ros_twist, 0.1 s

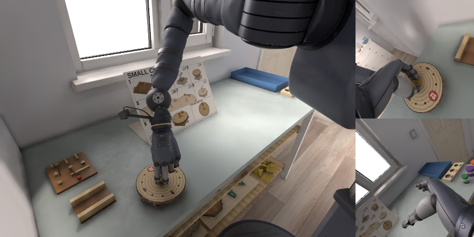R 435 -223 261, 36 88 -30, 92 -39 -3, 96, tips 15 -12 123, 21 106 124, 4 106 125, -13 107 122, -28 104 102. L 124 434 60, -1 0 -100, 100 4 -1, 16, tips 15 -32 124, 24 -64 125, 5 -61 125, -10 -42 56, -22 -42 51. Base. Camera -274 444 497, 84 -13 -52, -15 -99 0

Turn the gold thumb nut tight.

right_twist: {linear: {x: 0.000, y: 0.000, z: 0.000}, angular: {x: 0.00, y: 0.00, z: 0.00}}
right_gripper: {position: 0.096}
right_thumb: {thumb_x: 0.000, thumb_y: 0.000, thumb_z: 0.000}
right_index: {index_x: 0.000, index_y: 0.000, index_z: 0.000}
right_middle: {middle_x: 0.000, middle_y: 0.000, middle_z: 0.000}
right_ring: {ring_x: 0.000, ring_y: 0.000, ring_z: 0.000}
right_little: {little_x: 0.000, little_y: 0.000, little_z: 0.000}
left_twist: {linear: {x: 0.000, y: 0.000, z: 0.000}, angular: {x: 0.00, y: 0.00, z: 0.00}}
left_gripper: {position: 0.001}
left_thumb: {thumb_x: 0.000, thumb_y: 0.000, thumb_z: 0.000}
left_index: {index_x: 0.000, index_y: -0.009, index_z: 0.006}
left_middle: {middle_x: 0.000, middle_y: 0.000, middle_z: 0.000}
left_ring: {ring_x: 0.000, ring_y: 0.000, ring_z: 0.000}
left_little: {little_x: 0.000, little_y: 0.000, little_z: 0.000}
cmd_vel: {linear: {x: 0.000, y: 0.000}, angular: {z: 0.00}}
